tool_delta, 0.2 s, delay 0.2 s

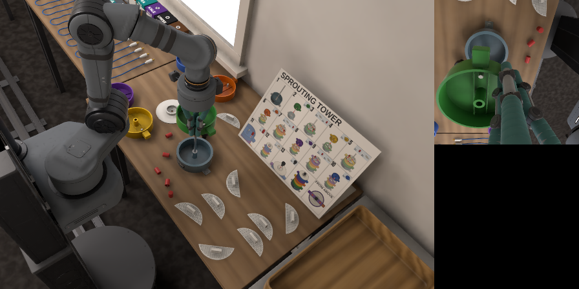R -1 861 689, 0 100 1, -4 1 -100, 6. Base. Camera 1092, 6 80 60, 100 -8 0

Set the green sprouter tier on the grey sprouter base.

R500501549500500500494
